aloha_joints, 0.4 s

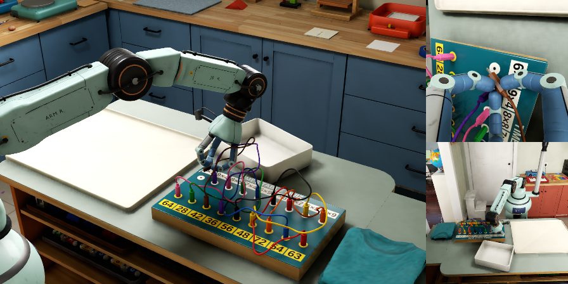R joints 24 62 42 4 97 -2, 494 -230 865, -45 21 -87, 80 -35 -50, 10, tips 0 -12 130, 13 6 131, -13 4 130. Torso joints 248. Base. Camera -552 -984 1669, 71 50 -49, 57 -82 -2
[0.418, 1.082, 0.741, 0.063, 1.695, -0.028, 0.07, 0.000, -0.012, 0.130, 0.013, 0.006, 0.131, -0.013, 0.004, 0.130, 0.248, 0.000, 0.000, 0.000]

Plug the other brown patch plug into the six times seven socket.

[0.391, 1.011, 0.838, 0.066, 1.642, 0.033, 0.00, 0.000, -0.012, 0.130, 0.007, 0.005, 0.127, -0.007, 0.003, 0.126, 0.248, 0.000, 0.000, 0.000]
